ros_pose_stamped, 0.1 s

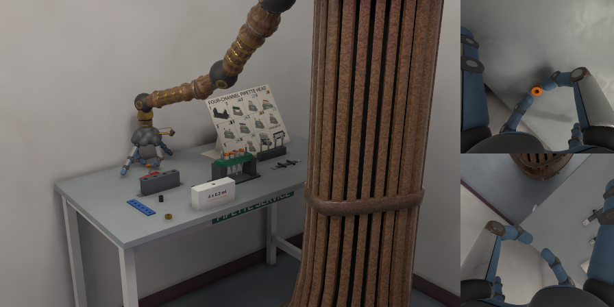R 471 -204 169, 0 -1 -100, 91 42 0, 32, tips 0 -25 163, 146 0 157, 0 26 163, -146 0 157. L 643 633 10, 0 0 -100, -77 -64 0, 32, tips 0 25 162, 142 0 161, 0 -26 163, -146 0 158. Base. Camera -1631 800 909, 91 -21 -35, -23 -97 -1
right_pose: {position: {x: 0.4707, y: -0.2044, z: 0.1695}, orientation: {x: 0.539, y: 0.842, z: -0.002, w: 0.003}}
right_gripper: {position: 0.0317}
right_thumb: {thumb_x: 0.0000, thumb_y: -0.0253, thumb_z: 0.1626}
right_index: {index_x: 0.1458, index_y: 0.0000, index_z: 0.1575}
right_middle: {middle_x: -0.0001, middle_y: 0.0260, middle_z: 0.1631}
right_ring: {ring_x: -0.1459, ring_y: 0.0000, ring_z: 0.1575}
left_pose: {position: {x: 0.6435, y: 0.6328, z: 0.0104}, orientation: {x: 0.905, y: -0.425, z: -0.001, w: 0.001}}
left_gripper: {position: 0.0316}
left_thumb: {thumb_x: 0.0000, thumb_y: 0.0254, thumb_z: 0.1623}
left_index: {index_x: 0.1425, index_y: 0.0001, index_z: 0.1607}
left_middle: {middle_x: -0.0004, middle_y: -0.0258, middle_z: 0.1626}
left_ring: {ring_x: -0.1460, ring_y: -0.0002, ring_z: 0.1576}
base: {forward: 0.0000, left: 0.0000, turn_left: 0.000}

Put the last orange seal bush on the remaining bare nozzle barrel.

right_pose: {position: {x: 0.4707, y: -0.2043, z: 0.1695}, orientation: {x: 0.539, y: 0.842, z: -0.002, w: 0.002}}
right_gripper: {position: 0.0319}
right_thumb: {thumb_x: 0.0000, thumb_y: -0.0254, thumb_z: 0.1626}
right_index: {index_x: 0.1453, index_y: 0.0000, index_z: 0.1578}
right_middle: {middle_x: -0.0001, middle_y: 0.0261, middle_z: 0.1631}
right_ring: {ring_x: -0.1467, ring_y: 0.0000, ring_z: 0.1571}
left_pose: {position: {x: 0.6444, y: 0.6321, z: 0.0035}, orientation: {x: 0.905, y: -0.425, z: -0.001, w: 0.002}}
left_gripper: {position: 0.0318}
left_thumb: {thumb_x: 0.0000, thumb_y: 0.0247, thumb_z: 0.1623}
left_index: {index_x: 0.1468, index_y: 0.0001, index_z: 0.1565}
left_middle: {middle_x: -0.0004, middle_y: -0.0259, middle_z: 0.1626}
left_ring: {ring_x: -0.1452, ring_y: -0.0002, ring_z: 0.1576}
base: {forward: 0.0000, left: -0.0001, turn_left: 0.000}
